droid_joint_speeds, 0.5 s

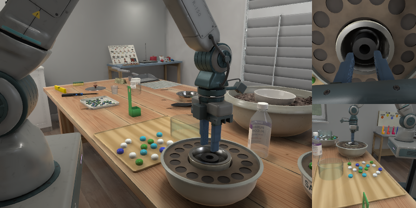R joints -2 30 8 116 -7 35 4, 505 66 129, 0 0 -100, 19 -98 0, 33. Torso joints 436. Camera 235 -447 398, 23 94 -27, 97 -25 -2

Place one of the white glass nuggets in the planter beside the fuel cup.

[-0.16, -0.16, 0.22, 0.15, -0.12, 0.02, -0.26, 0.70, 0.000]
